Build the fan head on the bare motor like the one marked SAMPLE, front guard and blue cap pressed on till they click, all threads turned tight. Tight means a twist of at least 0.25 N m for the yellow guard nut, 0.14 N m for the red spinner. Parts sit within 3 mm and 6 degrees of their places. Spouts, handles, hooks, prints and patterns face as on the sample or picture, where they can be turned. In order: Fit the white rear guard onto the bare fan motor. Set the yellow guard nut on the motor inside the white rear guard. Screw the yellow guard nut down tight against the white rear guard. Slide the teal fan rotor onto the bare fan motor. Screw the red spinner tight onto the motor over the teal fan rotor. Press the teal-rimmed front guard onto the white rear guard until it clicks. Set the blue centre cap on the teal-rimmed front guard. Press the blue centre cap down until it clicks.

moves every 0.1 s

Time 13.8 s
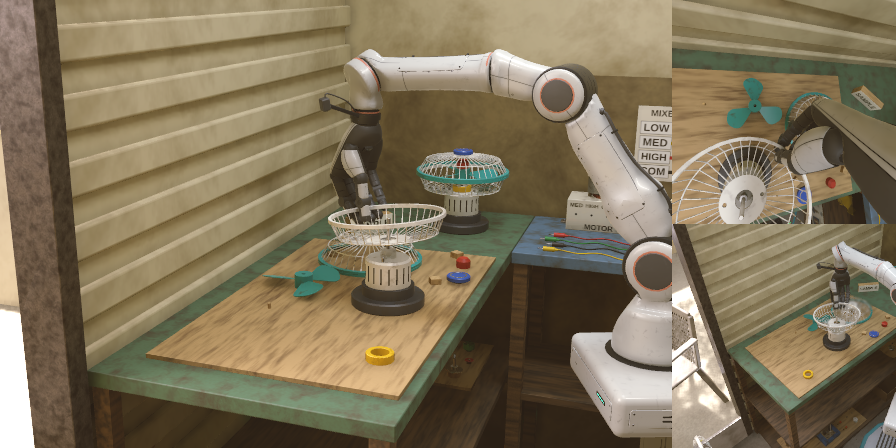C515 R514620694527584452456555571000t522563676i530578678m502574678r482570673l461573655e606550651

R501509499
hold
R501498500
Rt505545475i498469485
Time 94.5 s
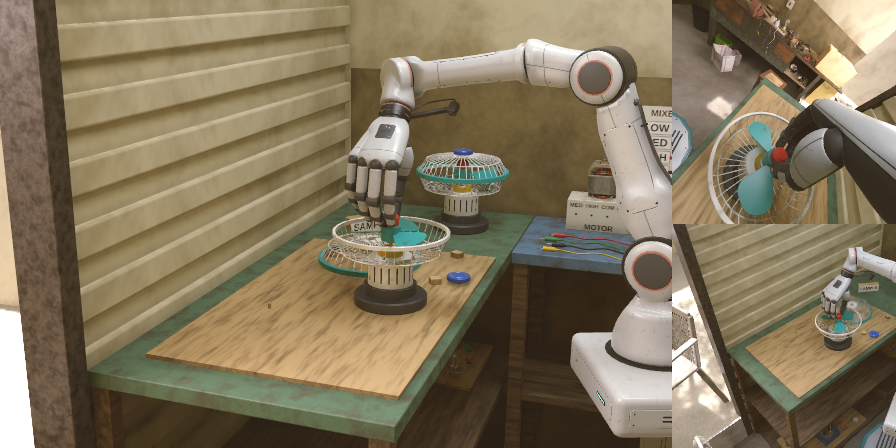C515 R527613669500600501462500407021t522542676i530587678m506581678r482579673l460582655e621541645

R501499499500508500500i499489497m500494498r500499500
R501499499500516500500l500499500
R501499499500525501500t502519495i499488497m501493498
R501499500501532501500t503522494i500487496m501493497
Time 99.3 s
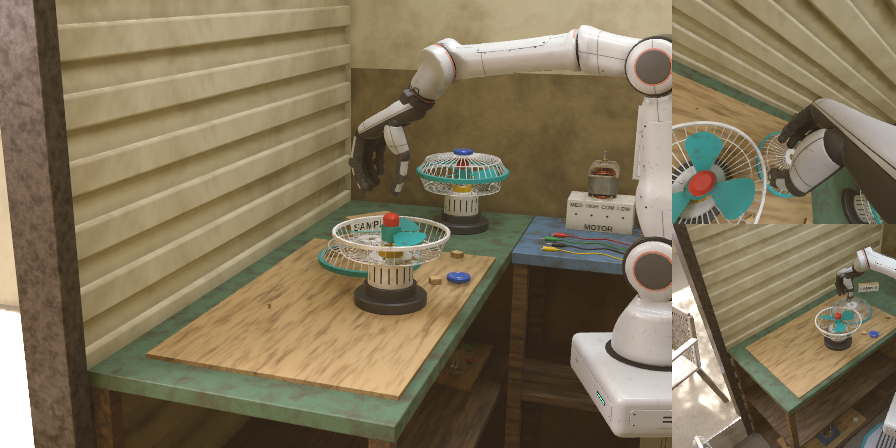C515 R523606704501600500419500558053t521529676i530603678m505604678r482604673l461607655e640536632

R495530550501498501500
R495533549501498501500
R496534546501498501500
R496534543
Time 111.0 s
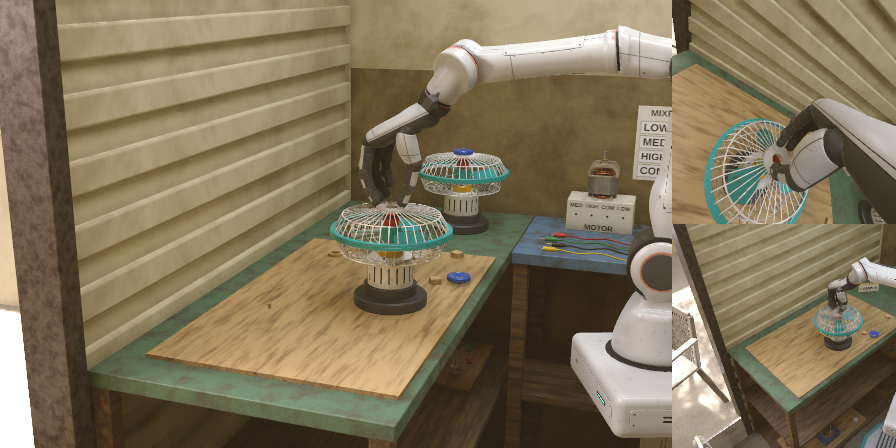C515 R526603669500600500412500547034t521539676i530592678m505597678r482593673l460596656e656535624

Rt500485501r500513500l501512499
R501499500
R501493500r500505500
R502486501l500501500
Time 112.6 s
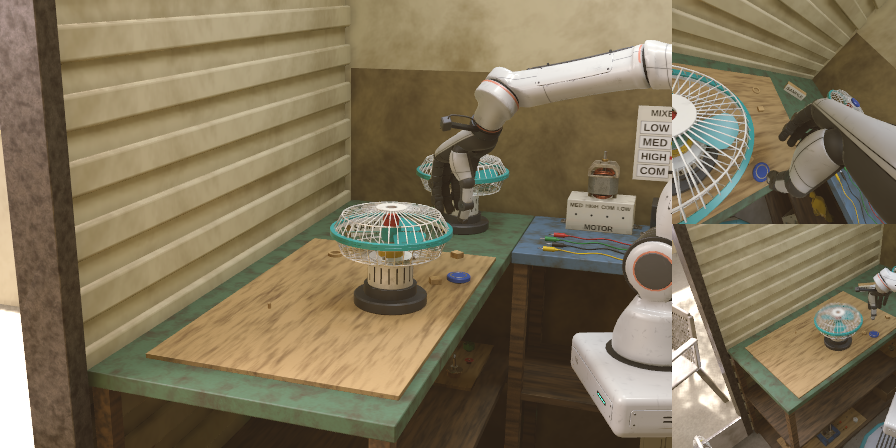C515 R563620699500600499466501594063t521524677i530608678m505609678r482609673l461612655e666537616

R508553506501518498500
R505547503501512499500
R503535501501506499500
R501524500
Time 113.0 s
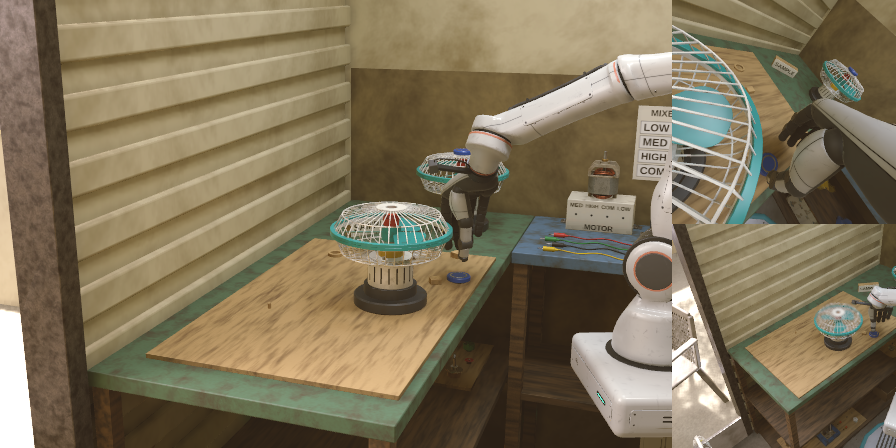C515 R566640701501600500484500599063t521524677i530608678m505609678r482609673l461612655e658536621

R500512500
R500504500500501500500
R500499500
hold
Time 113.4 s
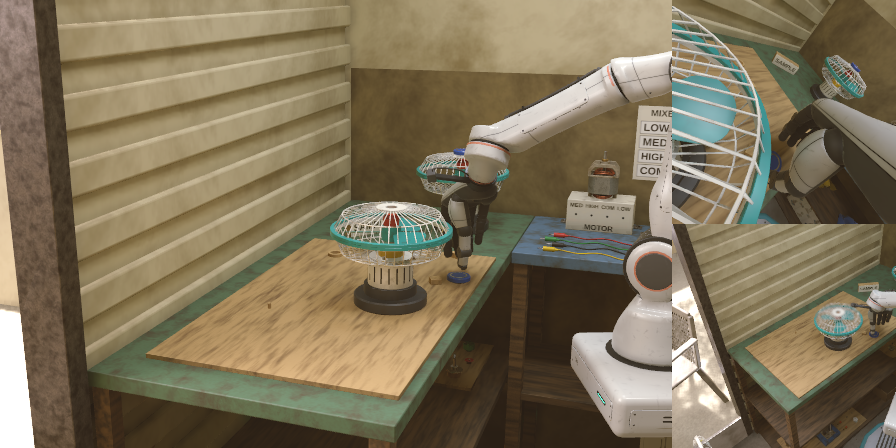C515 R565643701501600500485500599063t521524677i530608678m505609678r482609673l461612655e656536622

hold
R501508499
R501515499
R500517500
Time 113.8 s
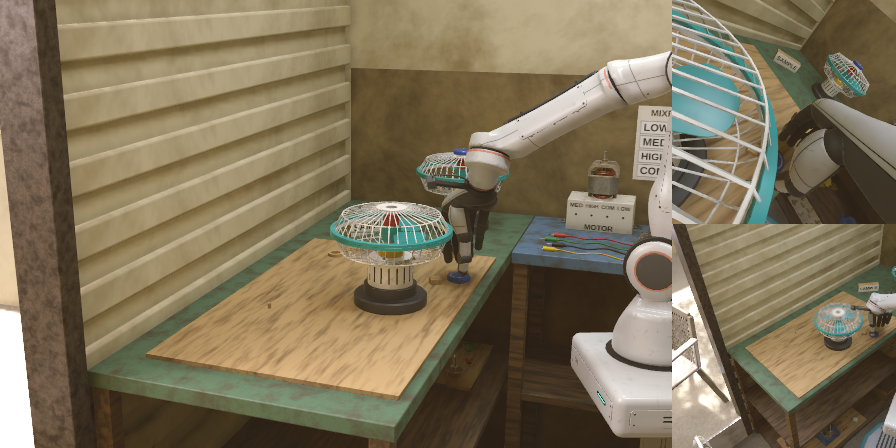C515 R566646701501600500485500599063t521524677i530608678m505609678r482609673l461612655e655535623

R500516500
R500514500
R500511500
R500506500
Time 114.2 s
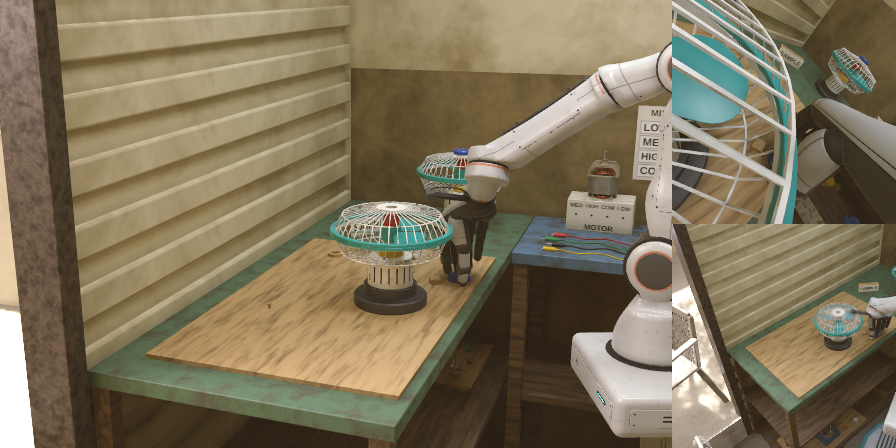C515 R565653701501600500485501599063t521524677i530608678m505609678r482609673l461612655e652535624

hold
hold
Rt500503500i500496500m500497500r500497500l500497500
Rt500506500i500493500m500495500r500495500l500495500
Rm500495500r500495500
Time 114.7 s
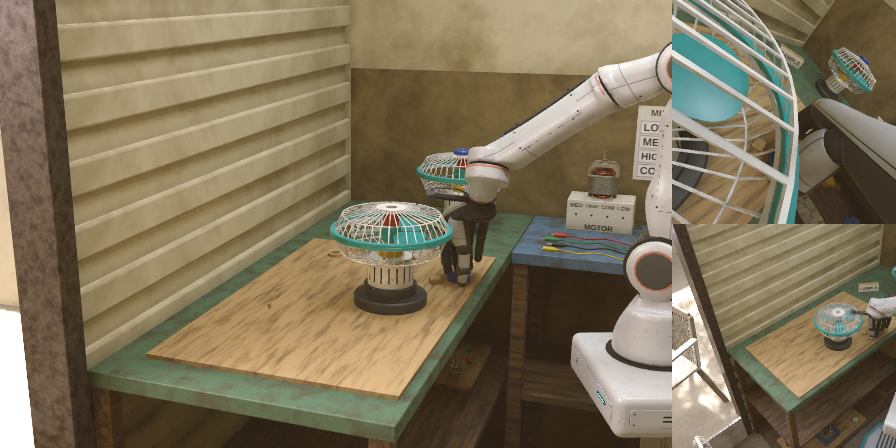C515 R565653701501600500485500599055t521528677i530603679m505605678r482606673l461608655e652535625

Rt500505500i500493500m500495500r500495500l500495500
Rt500504500i500493500m500495500r500495500l500495500
Rt500504500i500493500m500495500r500495500l500495500
Rt500499500i500498500m500494500r500495500l500495500
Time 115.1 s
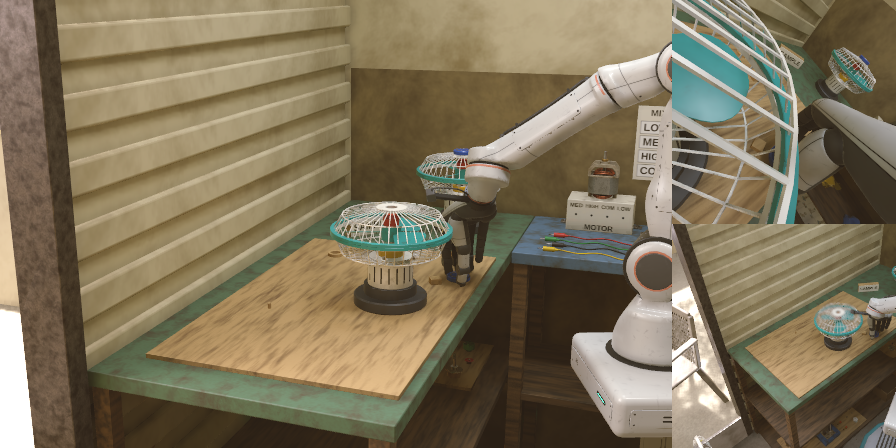C515 R565653701501600500485500599047t521531677i530598679m505600678r482600673l461603655e652535625

Rm500494500r500495500l500495500
Rt500503500i499496499m500499500r500494500l500494500
Rt501512498i499492498m500500499r500494500l500494500
Rt501520496i499489497m500499498
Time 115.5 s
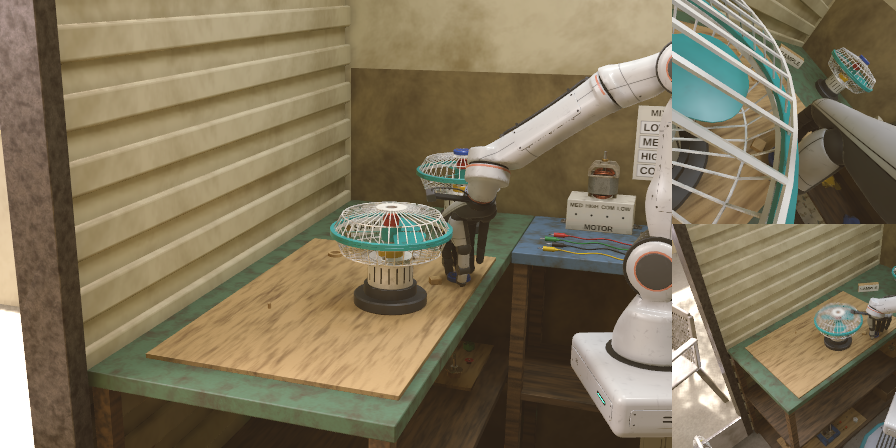C515 R565653701501600500485500599046t521530677i530597678m505598678r482593673l461596655e652535625

Rt502524495i500487497m500496498
R501499500t502522495m501495498
R501492500i499486497m501494499r500499500l500499500
R500483500
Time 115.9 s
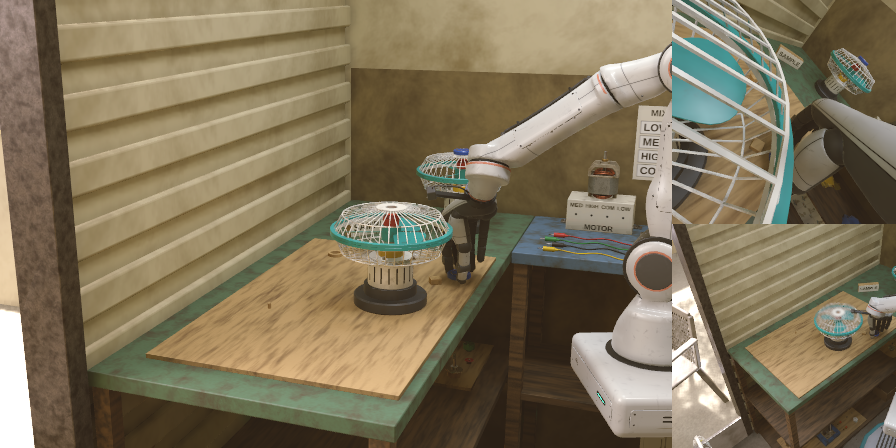C515 R566651701501600500485500599043t521533676i530597679m506599678r482591673l461594655e653535624

R499474499500499500500
R499467499500498500500
R498456499500497500500
R497446498500495500500
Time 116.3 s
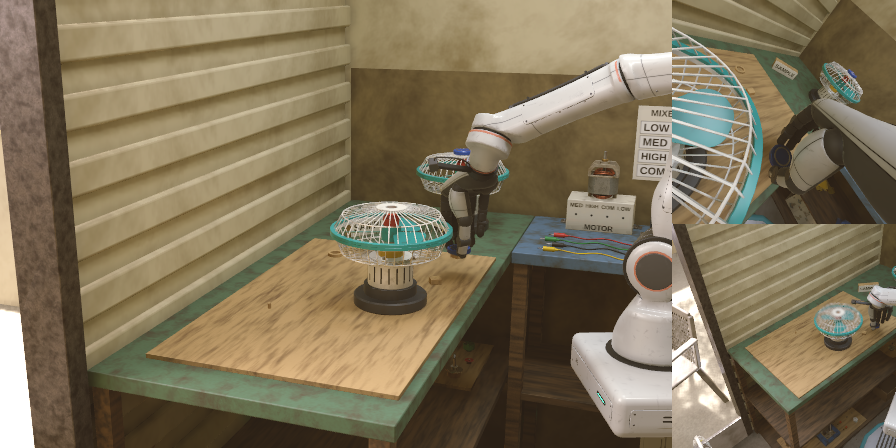C515 R565634700501600500482500598043t521533676i530597679m506599678r482591673l461593655e659536620

R494441495500493500500
R490440492500492500500
R485443488499492500500
R479445483499491500500
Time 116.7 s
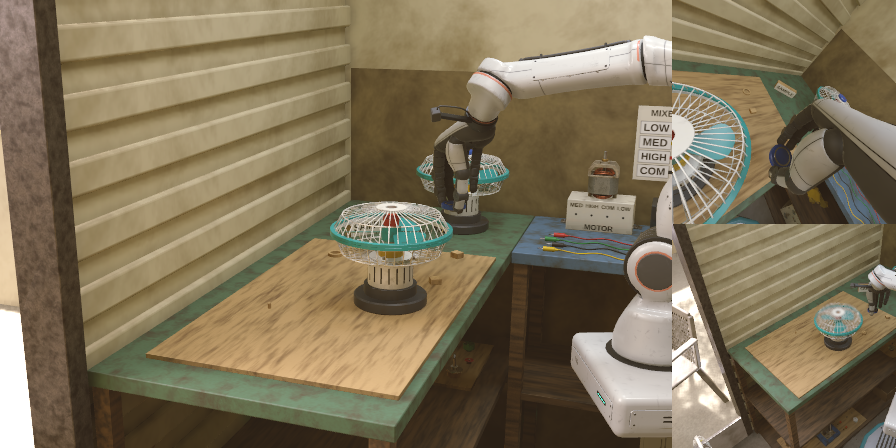C515 R560609696500600501471499596043t521533676i530597679m506599678r482590673l461593655e666537617

R470453477499491499500
R463462471499492500500
R457477466499492500500
R453489463499492500500
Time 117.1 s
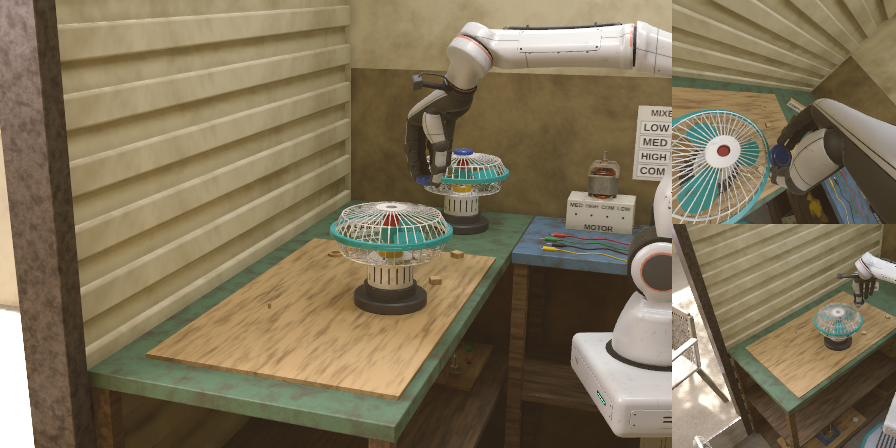C515 R544595683501600501459499591043t521533676i530597679m506599678r482590673l461593655e662536622

R453502464499493500500
R459509467499494501500
R468510475
R479508483
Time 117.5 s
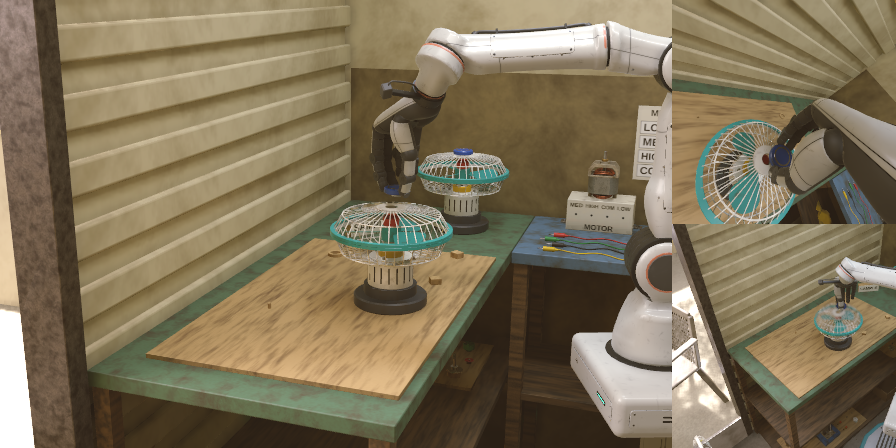C515 R528598670501600501453500588043t521533676i530597679m506599678r482590673l461593655e651535626

R490505492
hold
R500500500t501519496m500493497
hold
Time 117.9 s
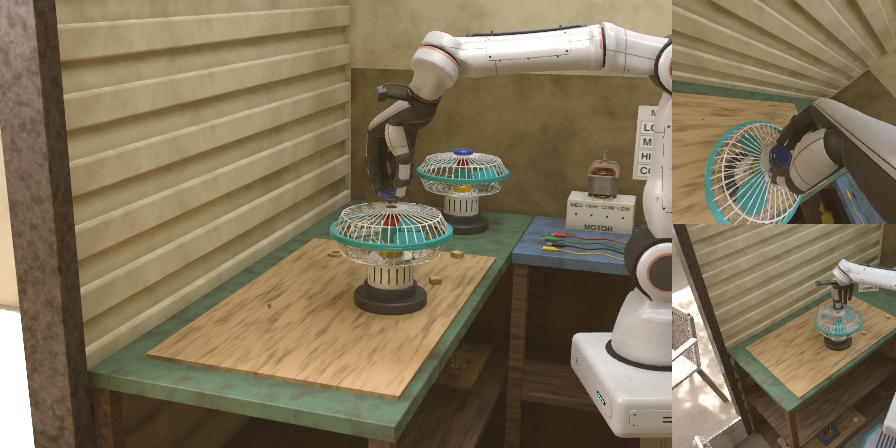C515 R526598669500600501453500588043t521533676i530597679m506598678r482590673l461593655e649535626

hold
hold
R501504499500500501500
R501509497501500502500
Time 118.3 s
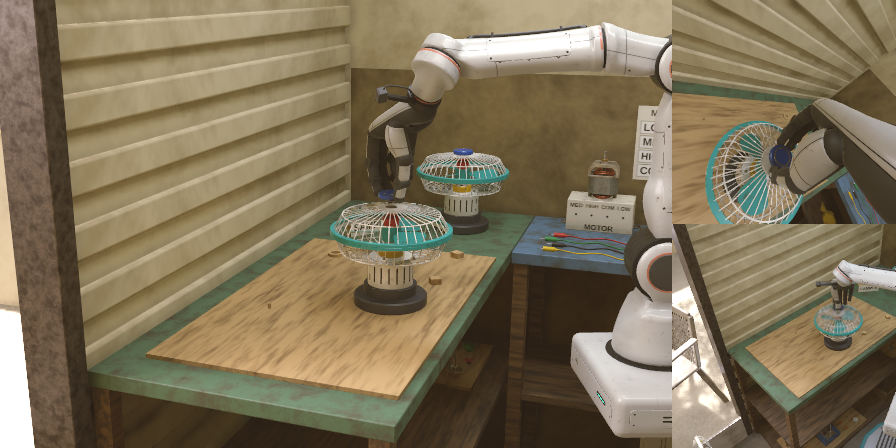C515 R526600669500600501453499588043t521533677i530597679m505598678r482590673l461593655e649535626

R501511498
R501510499
hold
R501502500
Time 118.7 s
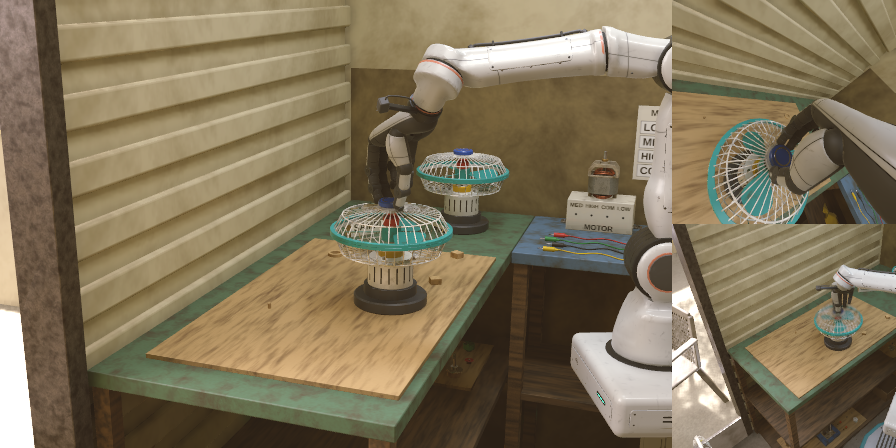C515 R526603668499600501453498588043t521533676i530597679m505599678r482590673l461593655e650535626

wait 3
R501499500t501510498i500492498m500497499
R501498500t500499500i500499500m500499500
Ri500501500m500501500r500501500l500501500
R501498500t500499500i500502500m500502500r500502500l500502500
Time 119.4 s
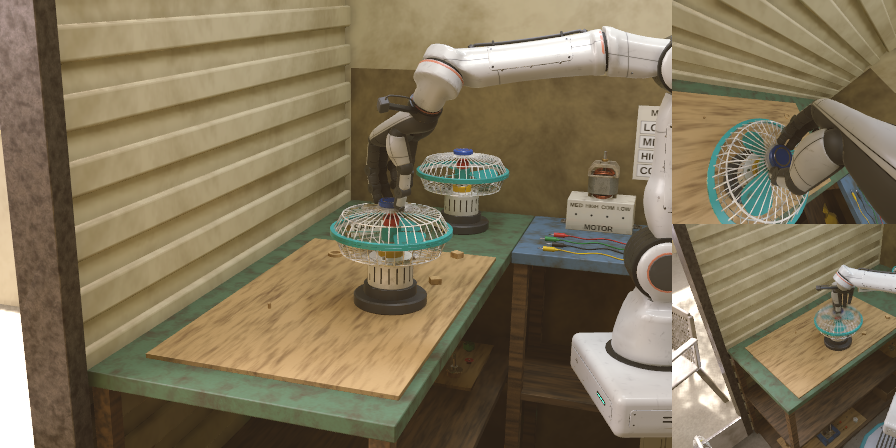C515 R526603668499600501453498588046t521531677i530598679m505599678r482591673l461593655e650535626

R501498500t500499500i500502500m500502500r500503500l500503500
R500497500t500497500i500502500m500503500r500504500l500504500
R499493504t500492500i500510499m500508500r500513500l500513500
R498489509500500499500t501494500i500509499r500515500l500516500
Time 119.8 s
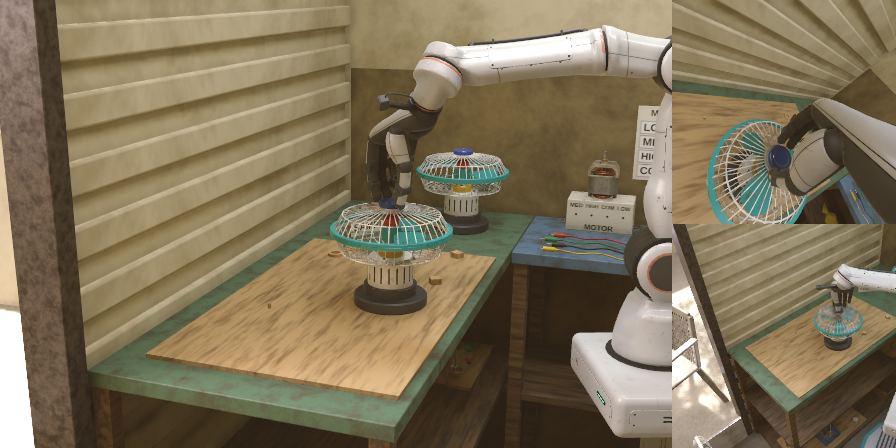C515 R526602668499600501453498588051t520530677i530601679m505602678r482594673l461597655e650535626

R495488518m500504500
R493493523499500499500i500501500r500506500
R493500523l500501500
R495506518
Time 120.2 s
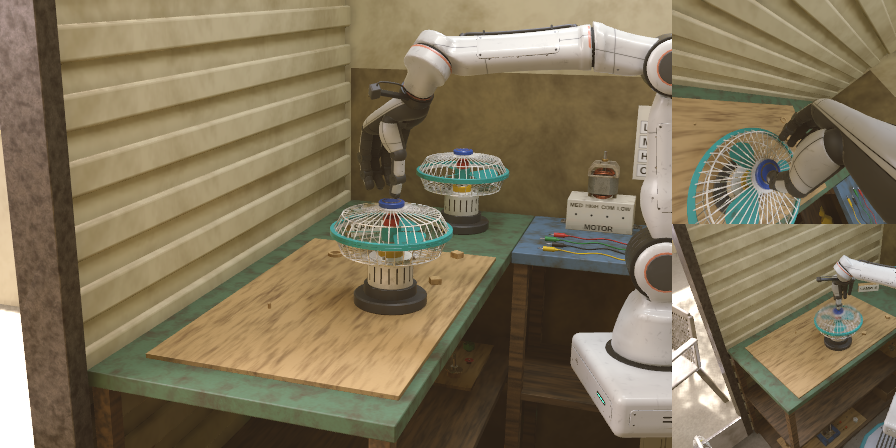C515 R523599677500600500453500588063t521524677i530609678m505608678r482609673l461612655e644535627

R498508509501500500500
R500508503
R500511500t500501500
R500515500t500502500
